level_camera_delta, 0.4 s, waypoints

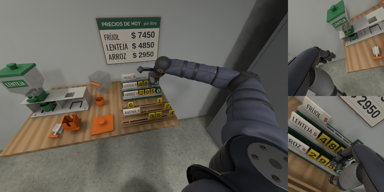R 50 400 561, -1 100 2, -18 -2 98, 17, tips 15 31 125, 24 63 126, 6 63 126, -10 40 66, -21 39 60. L -533 201 119, 0 100 0, 51 0 -86, 96, tips 15 12 123, 21 -106 124, 4 -106 125, -13 -107 122, -28 -104 102. Base. Head -31 41. Camera 1347, 0 65 76, 100 0 0

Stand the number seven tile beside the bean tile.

R596551423498499499501t500500500m500501500r500500499l500500500 L500500500500500500500 B500500500
